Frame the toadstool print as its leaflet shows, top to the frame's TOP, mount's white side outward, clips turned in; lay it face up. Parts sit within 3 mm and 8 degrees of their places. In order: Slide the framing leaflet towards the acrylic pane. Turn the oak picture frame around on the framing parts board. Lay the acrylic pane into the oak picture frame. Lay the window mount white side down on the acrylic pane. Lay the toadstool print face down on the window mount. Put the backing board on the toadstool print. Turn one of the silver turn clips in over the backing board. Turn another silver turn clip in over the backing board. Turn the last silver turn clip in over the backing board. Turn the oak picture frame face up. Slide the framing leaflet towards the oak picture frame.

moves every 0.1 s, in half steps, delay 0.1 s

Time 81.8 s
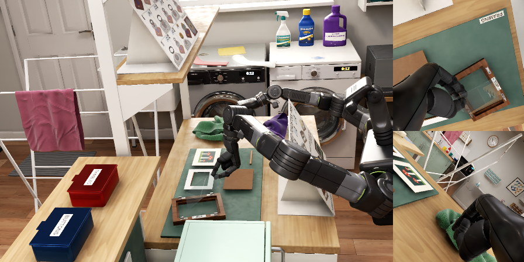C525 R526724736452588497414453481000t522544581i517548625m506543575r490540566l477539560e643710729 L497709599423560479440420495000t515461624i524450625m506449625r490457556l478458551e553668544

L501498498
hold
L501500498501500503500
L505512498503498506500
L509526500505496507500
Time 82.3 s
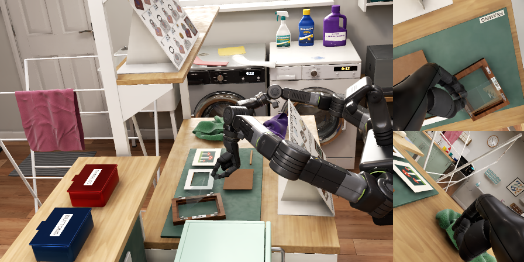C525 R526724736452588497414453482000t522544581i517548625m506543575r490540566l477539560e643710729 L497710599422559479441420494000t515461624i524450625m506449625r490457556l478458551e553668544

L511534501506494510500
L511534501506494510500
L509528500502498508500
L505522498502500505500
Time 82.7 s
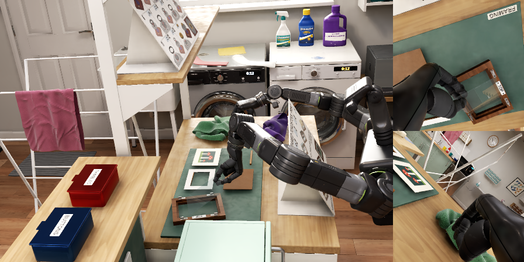C525 R526724736452588497414453481000t522544581i517548625m506543575r490540566l477539560e643710729 L499717600419554478447416489000t515461624i524450625m506449625r490457556l478458551e552670540

L506516494500500504500
L506512492500500504500
L507510495494502506500
L508514498491506509500t501488496i498506498m500504498
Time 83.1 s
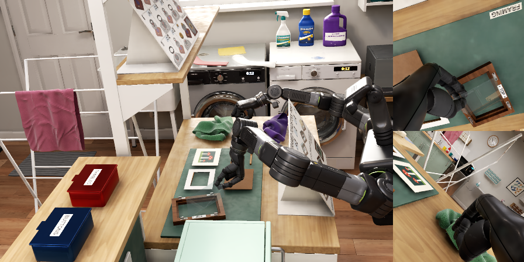C525 R526724736452588497414453481000t522544581i517548625m506543575r490540566l477539560e643710729 L499721599417550478450414491000t515461624i524450625m506449625r490457556l478458551e552671539

L509516500492504511500t500496499i499502499m500502499
L509518500495502513500t500501500i500499500m500499500
L509516500498500512500t500501500i500499500m500499500
L510514498500500509500t500499500i500501500m500501500e501498503
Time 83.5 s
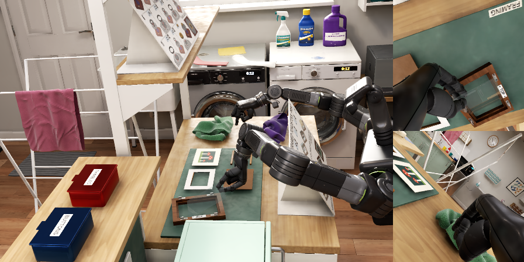C525 R526724736452588497414453482000t522544581i517548625m506543575r490540566l477539560e643710729 L501724600412542477458409496000t515463624i524448625m506448625r490457556l478458551e552671540

L502508496506500485500t500500499i500500499m500500499e496506503
L493504496511500458500t500503500i500496500m500496500
L490512493517498448500t500509500i501487500m500488500r500501502l500501501
L495526493519496451500t500510500i500486499r500502506l501502505
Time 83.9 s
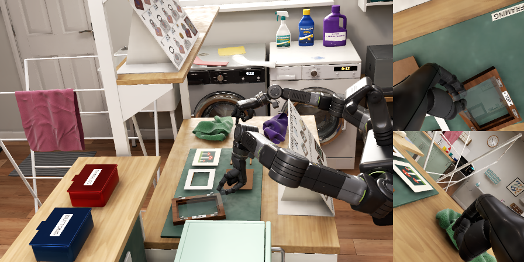C525 R526724736452588497414453482000t522544581i517548625m506543575r490540566l477539560e643710729 L501727599424562480439421490008t515466624i524444625m506443625r490457556l478458551e550674539

L497530494518496462500t500505500i500492500m500493500r500502504l501502504
L497526496513498471500t500499500i499498500r500502507l501502506
L499518497509500480500i499501501
L499516497504500488500t500499500m501496502r500501505l500500504
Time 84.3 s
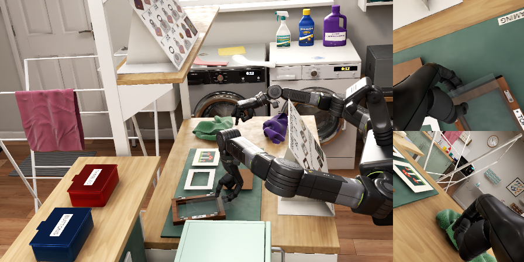C525 R526724736452588497414453481000t522544581i517548625m506543575r490540566l477539560e643710729 L501733599439578486424438482017t515471624i524436625m506441623r490459562l479461556e548679538

L510512498501500494500m501493504r500500502l500500502
L519510499m501491505r500500502
L516504500r500500501
hold
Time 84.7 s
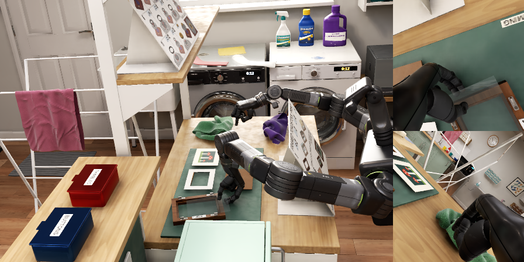C525 R525725736452588497414453481000t522544581i517548625m506543575r490540566l477539560e643710729 L503735599443581487421441481018t515470624i523437625m506438625r490460566l478461559e547681538

hold
Lm500496501
hold
L512498486501508498500
L531494467501524494500m500496501
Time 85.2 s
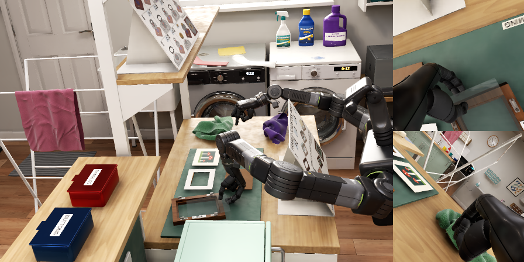C525 R526724736452588497414453482000t522544581i517548625m506543575r490540566l477539560e643710729 L503735599443581487421441481018t515470624i523437626m506437625r490460566l478461559e547681538

L540490463502528488500
L535492478502516483500
L525496495501504480500m500501500
L515502501501500480500m500502499
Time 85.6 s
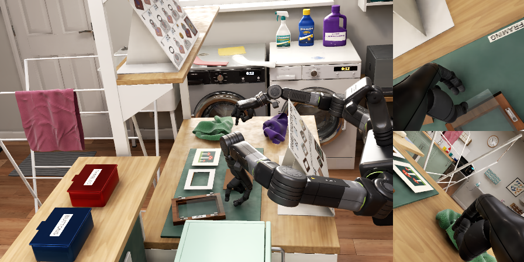C525 R526724735452588497414453481000t522544581i517548625m506543575r490540566l477539560e643710729 L510734594448585496415448492020t515470624i523436626m506434626r490460566l478461559e548682530

L509502500501500485500
L505500498
R502496496 Lm500501500
hold
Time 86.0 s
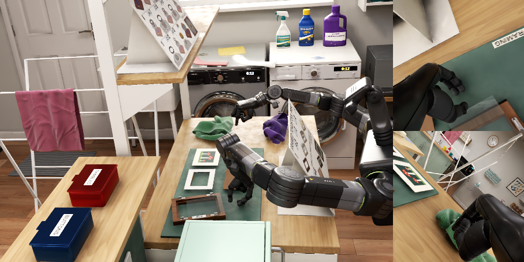C525 R526725736452588497414453481000t522544581i517548625m506543575r490540566l477539560e643710729 L512735595457590497410457492019t515470624i523436626m506435625r490460566l478461559e547683531

L501498498500500500500
hold
L498500499
L496502498
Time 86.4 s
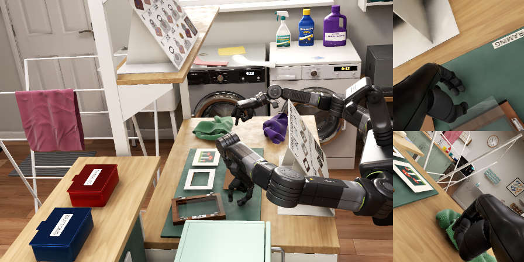C525 R526724736452588497414453481000t522544581i517548625m506543575r490540566l477539560e643710729 L513735595458590497410457492019t515470624i523436626m506436625r490460566l478461559e547683531

L486502497
L475500496
L471498496
L473496495
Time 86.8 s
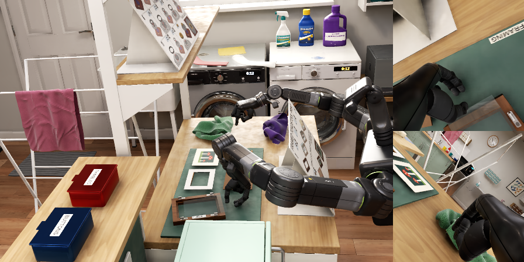C525 R526724736452588497414453481000t522544581i517548625m506543575r490540566l477539560e643710729 L509735594458591496410458492019t515470624i523436626m506436625r490460566l478461559e547684533

L484496496
hold
hold
hold
L499500497
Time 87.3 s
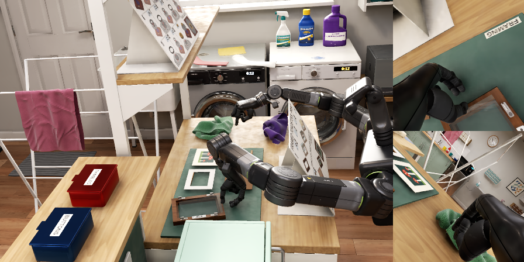C525 R526724736452588497414453481000t522544581i517548625m506543575r490540566l477539560e643710729 L506735594458591497410457492019t515470624i523436626m506436625r490460566l478461559e546684535

L496502498
L492502498
L488500496
L487500495t500500501
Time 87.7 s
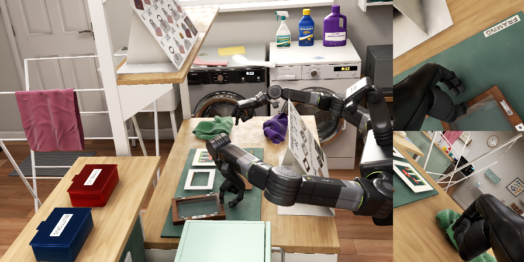C525 R526724736452588497414453481000t522544581i517548625m506543575r490540566l477539560e643710729 L504735594457590497410457492019t515470624i523436626m506436625r490460566l478461559e546685535

L487500495
L495494497
L501488498
R497496489 L504480500
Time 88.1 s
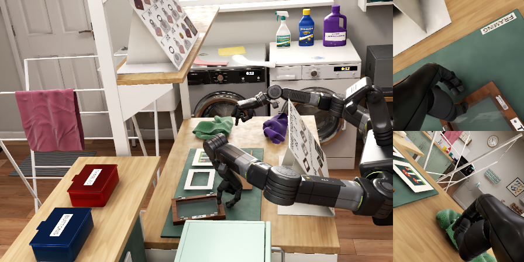C525 R526725736452588497414453482000t522544581i517548625m506543575r490540566l477539560e643710729 L502735594458590496410457492019t515470625i523436626m506436625r490460566l478461559e546685536

R488494476502498501500 L503474499501498498500t500501500
R468494449502496501500e470490488 L495466504509490491500
R450494423504494502500e455486483 L486466509517480484500i500498500m500499500
R439494406505494503500e444488477 L477476513528468477500
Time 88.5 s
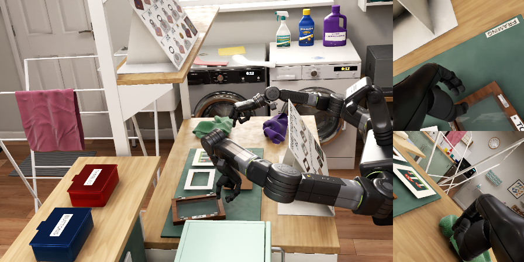C525 R521724729452588497414452480000t522544581i517548625m506543575r490540566l477539560e641709728 L502729595461592498409462486019t515471625i523436626m506436625r490460566l478461559e546684538

R437494401505494503500e438490471 L470490518537458470500t500501500m500498500
R437494401504494502500e437488466 L467494523541454465500
R441494403504494502500e437488462 L469496524542454464500t500502500i500499500m500498500
R445498400504492502500e436490459 L468494521542452464500
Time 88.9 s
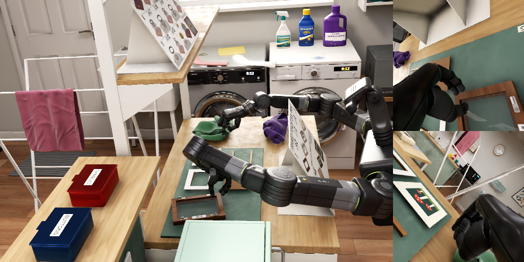C525 R505724706451587497416452473000t522544581i517548625m506543575r490540566l477539560e626706721 L495727601485597517415496448023t515472625i523434626m506434625r490460566l478461559e543691542

R447498399505492503500e438490455 L468490521542452464500i500498500
R451502397505494503500e440492452 L467484523542452464500t500501500m500499500
R456504395504494505500e442494451 L466478525541452465500t500501500m500499500
R459508394503494504500e444496447 L467474528541452465500
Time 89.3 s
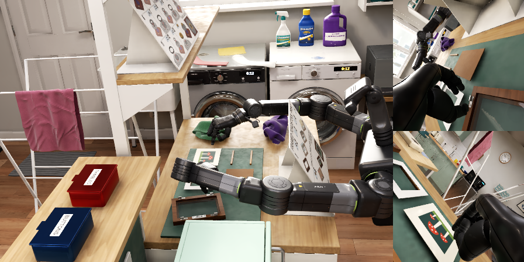C525 R495724688450587498418452468000t522544581i517548625m506543575r490540566l477539560e616704714 L489725606499592540437531428025t515473625i523433626m506433625r490460566l478461559e542697543

R460512397504494502500e444500443 L467472528542454464500t500501500i500499500m500499500
R465514404504494502500e449502443 L468472530540456467500
R471518419504494502500e459508449 L471480528536460471500
R480522439503496504500e467512460 L482496529528468477500
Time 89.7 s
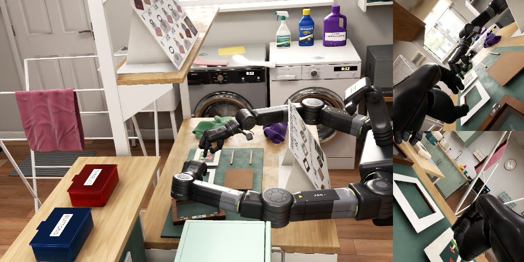C525 R486728665449586498421452463000t522544581i517548625m506543575r490540566l477539560e604703701 L481719613503574567478566428027t515474625i523432626m506432625r490460566l478461559e542706536

R489528462e478516473 L489514528520476484500
R495522484502498501500 L497520523511486492500
R501510494 L501516514505494498500
R504502497 L503508506
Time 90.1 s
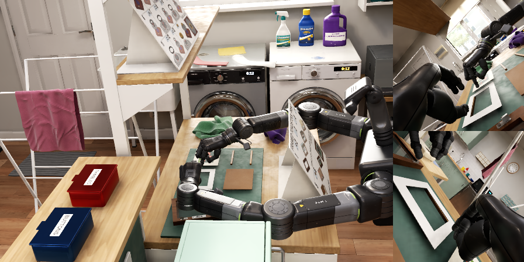C525 R483732660449586498422452461000t522544581i517548625m506543575r490540566l477539560e601705697 L479722618501567574492574433027t515474625i523432626m506432625r490460566l478461559e542711533

hold
L504498500500500500500
hold
hold
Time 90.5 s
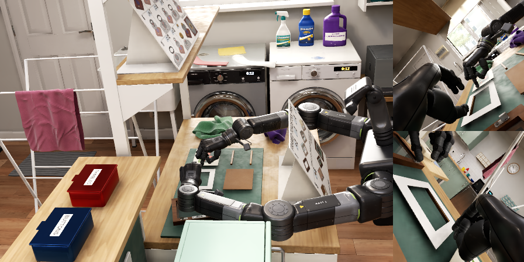C525 R483733660448586498422452461000t522544581i517548625m506543575r490540566l477539560e601705697 L479723618500567574492574433027t515474625i523432626m506432625r490460566l478461559e542712532

hold
hold
R507496504 L507496504
hold
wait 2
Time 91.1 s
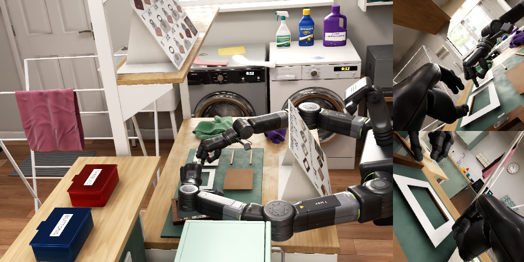C525 R484733660448586498422452461000t522544581i517548625m506543575r490540566l477539560e601705698 L479723619500567574492574433027t515474625i523432626m506432625r490460566l478461559e542712532

R503502499
R503508499
R505514498
R505516498
R504514500
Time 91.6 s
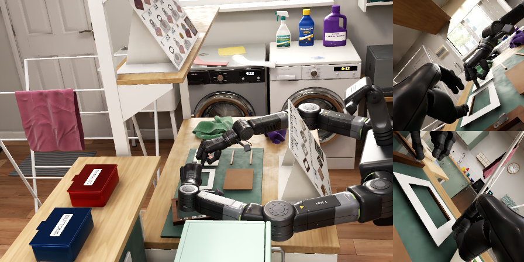C525 R484735660448586498422452461000t522544581i517548625m506543575r490540566l477539560e601706698 L479723619500567574492574433027t515474625i523432626m506432625r490460566l478461559e542712532

R504510502
Ri500499500
hold
R503502499 L502498501
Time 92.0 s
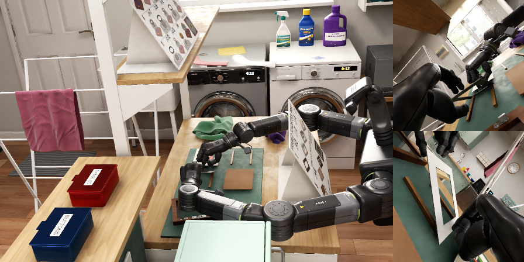C525 R484737660448586498422452461000t522544581i517549625m506543575r490540566l477539560e601707698 L479723619500567574492574433027t515474625i523432626m506432625r490460566l478461559e542712532

hold
hold
L503494506
L504488514t500498500i500501500
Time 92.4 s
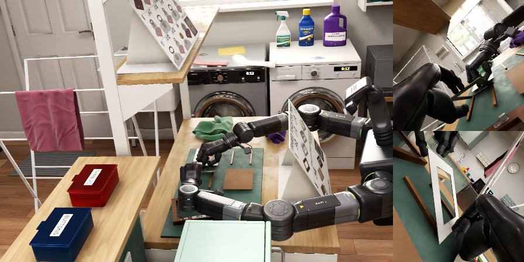C525 R484737660448586498422452461000t522544581i517548624m506543575r490540566l477539560e601707698 L479723619500567574492574433027t515474625i523432626m506432625r490460566l478461559e542712533

L503484524500502500500t500499500i500502500m500502500
L503486533t500496500i500503500m500503500
L506498540500502500500t500496499m500502499
L508508536t501491498i500504499m500503499r500500498l501500499
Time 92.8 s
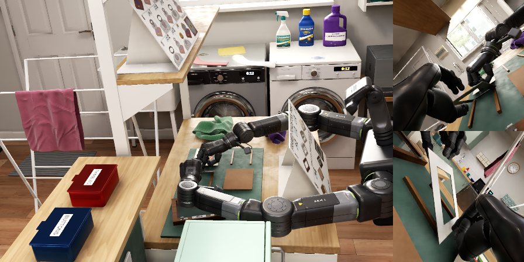C525 R484737660448586498422452461000t522544581i517547624m506543575r490540566l477539560e601707698 L479721623501567575491574434024t515473625i523433626m506433625r490460566l478461559e541711537

L506510526t500496500i500505500m500505500r499500500l501500500
L506506519i500505500m500504501r499500500
Ri500501500 L504502509t500499501i500504501m500504501r500500501l500500501
Lt500497500i500505500m500505500
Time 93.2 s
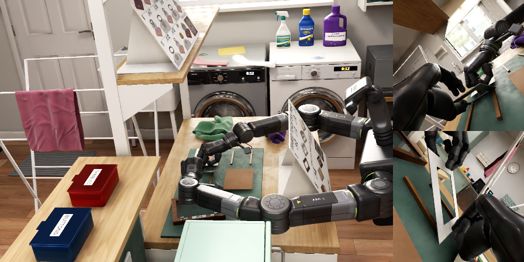C525 R484737660448586498422452461000t522544581i517547624m506543575r490540566l477539560e601707698 L480723629501567574491574434013t515467624i523438626m506438625r490460566l479461559e541712541

Lt500495499i500503499m500503499r501500500
Lt500498500i500504500m500503500
Lt500496500i500505500m500505500
hold
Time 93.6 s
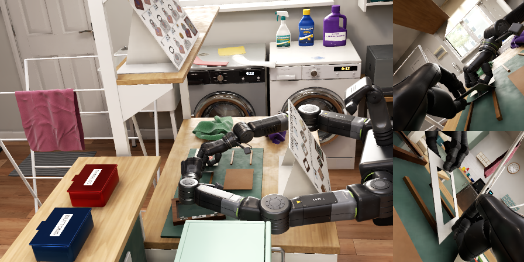C525 R484737660448586498422452461000t522544581i517547624m506543575r490540566l477539560e601707698 L480723629501567575491574434005t515463624i523443625m506442625r490460566l479461560e541712541

Lt500496500i500506500m500506500
Lt500499500i500502500m500501500
Lt500493497i499504498m500503498r500500499l500500499
Lt501486495i498506497m499505497r500500497l500500497
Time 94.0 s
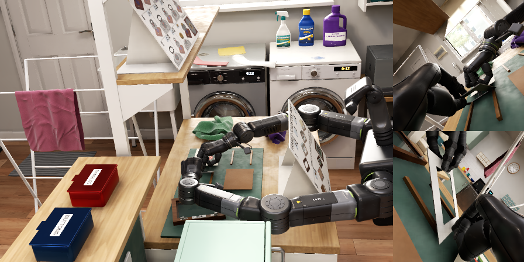C525 R484737660448586498422452461000t522544581i517547624m506543575r490540566l477539560e601707698 L480723629501567575491574434000t515462625i524447626m507447626r491460566l479461560e541712541

Ri500502501 Lt502482493i498508496m499507496l501500497
Lt502484494r500500497
R504498500i499504501 L504496502t502484494i498509497r500500497l501499497
R504492505i499503500 L503488506
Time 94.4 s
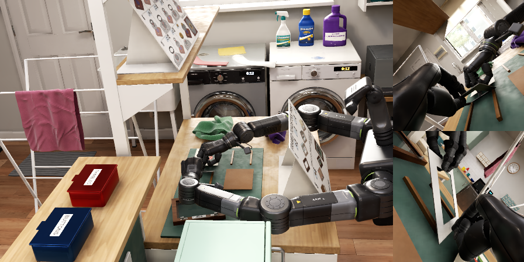C525 R484737660448586498422452461000t522544581i517548625m506543575r490540566l477539560e601707698 L480723629501567575491574434000t515460624i524447625m506448625r491460563l479461557e541712541

R505480512 L506476510r499500497
R506462535i500502501 L512452516496502503500i498509496r499500497l500500498
R509452555i500502501 L520430513491506509500
R509452568i500501500 L533412502483512518500r500499497l500500498
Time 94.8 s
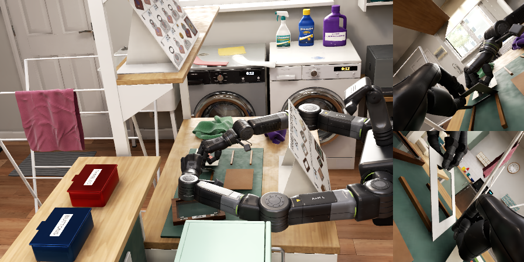C525 R484732665448586498422452461000t522544581i517548625m506543575r490540566l477539560e603706700 L480716631501568574490573433000t515460624i523448625m506448625r490460559l479460554e541707542

R508462566 L542410484475518525500
R506476548 L548420469470522531500
R505486528 L555434461464526537500r500499499l500499499
R503494511i500502501 L558452456459530544500
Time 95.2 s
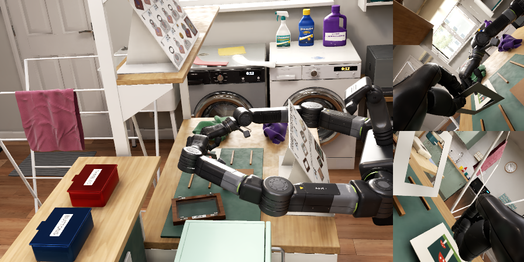C525 R485726676448586498422452461000t521544581i518546624m506543575r490540566l477539560e604706702 L489700627496580560467556424000t515459624i524448625m506447625r490459557l479460552e543691541

Re497504496 L558468451455534546500e522428498
R503498499 L559480450452536547500r500498499l500499499
L560488448449536548500
L558494447449536548500
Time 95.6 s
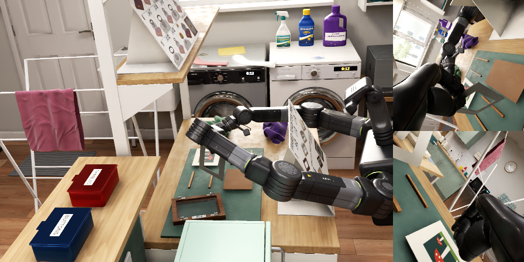C525 R485726677449586498422452461000t522544581i518547624m506543575r490540566l477539560e604706702 L498695617481590538439520423000t515459624i524448625m506447625r490458556l478459551e547681538

L551500448451534549500
L536510449451536549500
L519522451450536551500
L499536454451534549500
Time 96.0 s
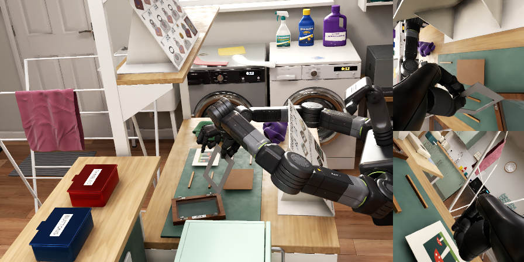C525 R485725677448586498422452461000t522544581i518548625m506543575r490540566l477539560e604706702 L507696604450586512423463447000t515459624i524448625m506447625r490457556l478458551e554670531

L482548457452534547500
L469552461458532541500e506498489
Re501496498 L465548468465526536500
L476534478475518525500
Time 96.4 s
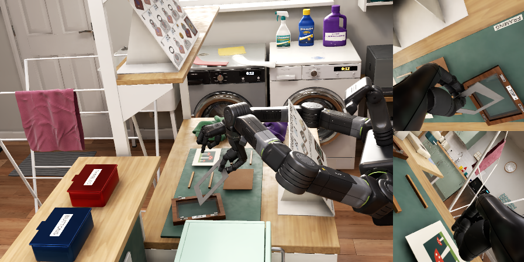C525 R485725677448586498422452461000t522544581i518548625m506543575r490540566l477539560e604706702 L502704595428570503431430479000t515459624i524448625m506447625r490457556l478458551e555669528

L486520488485510515500
L494508494493504505500
hold
L502498501500500500500
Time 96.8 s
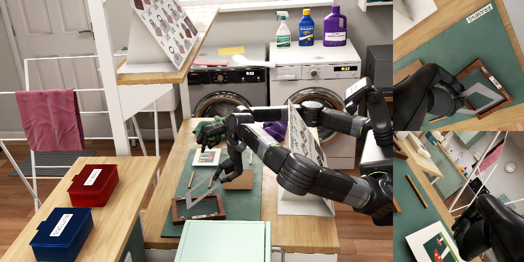C525 R485725677448586498422452461000t522544581i518548625m506543575r490540566l477539560e605705702 L497710592420560501440420494000t515459624i524448625m506447625r490457556l478458551e555670527

L504498500
hold
hold
L505510503504498502500
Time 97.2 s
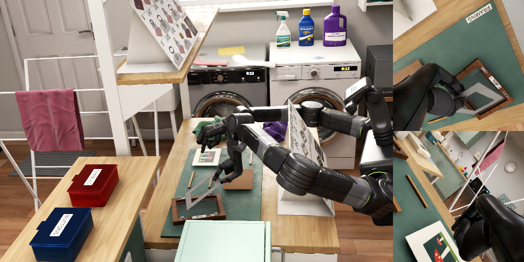C525 R485725677448586498422452461000t522544581i518548625m506543575r490540566l477539560e605705702 L497710592420560501440420495000t515459624i524448625m506447625r490457556l478458551e555670527

L507524504509494505500
L510532503511494506500
L510530503511494506500
L508526502506496506500
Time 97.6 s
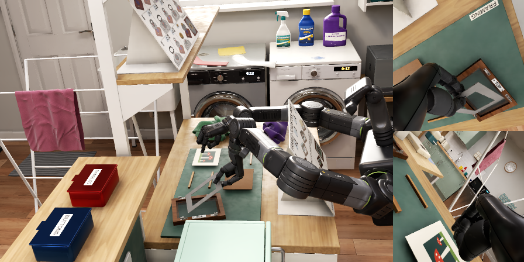C525 R485725677448586498422452461000t522544581i518548625m506543575r490540566l477539560e605705702 L498715593418558502442419488000t515459624i524448625m506447625r490457556l478458551e555672523

L508522502502500505500
L506514497500500504500
L507510495498500504500
L506508497494504506500
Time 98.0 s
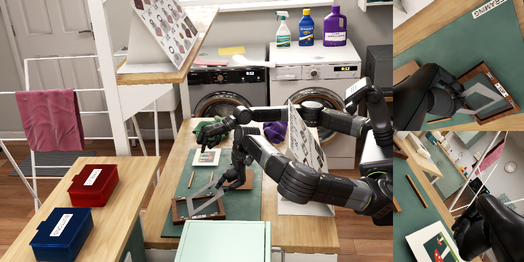C525 R485725677448586498422452461000t522544581i518548625m506543575r490540566l477539560e605705702 L499719593417555502445418486000t515459624i524448625m506447625r490457556l478458551e555674521

L508512502491506509500t502488496i498507498m500505498
L510514503492504511500t501496499i499502499m500502499
L512514504495500513500t500501500i500499500m500499500
L511514501497500514500t500501500
